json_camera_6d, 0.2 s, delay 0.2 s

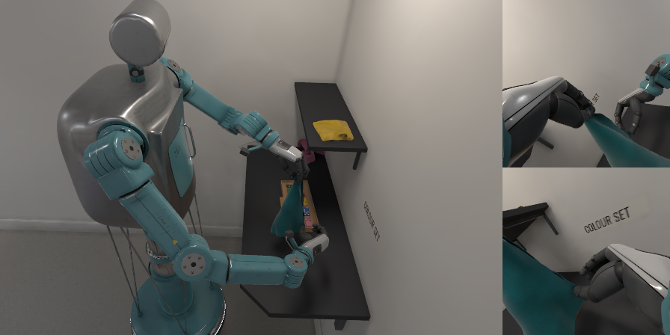R 196 205 1037, -11 -31 95, 99 -5 10, 24, tips 15 27 124, 21 66 125, 4 66 125. L 145 39 971, 33 86 40, -79 2 61, 0, tips 15 -47 121, 22 -52 125, 6 -52 124. Base. Camera 961, 3 -79 -61
{"right": {"position": [0.196, 0.205, 1.037], "rotation": [-0.018, -0.950, -0.310, 0.993, -0.052, 0.101], "gripper": 0.024, "thumb": [0.015, 0.027, 0.124], "index": [0.021, 0.066, 0.125], "middle": [0.004, 0.066, 0.125]}, "left": {"position": [0.145, 0.039, 0.971], "rotation": [-0.519, 0.518, -0.680, -0.789, 0.015, 0.614], "gripper": 0.000, "thumb": [0.015, -0.047, 0.121], "index": [0.022, -0.052, 0.125], "middle": [0.006, -0.052, 0.124]}, "base": [0.000, 0.000, 0.000]}

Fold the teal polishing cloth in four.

{"right": {"position": [0.195, 0.200, 1.051], "rotation": [-0.017, -0.951, -0.310, 0.994, -0.051, 0.101], "gripper": 0.024, "thumb": [0.015, 0.027, 0.124], "index": [0.021, 0.066, 0.125], "middle": [0.004, 0.067, 0.125]}, "left": {"position": [0.145, 0.039, 0.971], "rotation": [-0.520, 0.518, -0.679, -0.788, 0.015, 0.615], "gripper": 0.000, "thumb": [0.020, -0.076, 0.103], "index": [0.019, -0.028, 0.111], "middle": [0.005, -0.040, 0.117]}, "base": [0.000, 0.000, 0.000]}
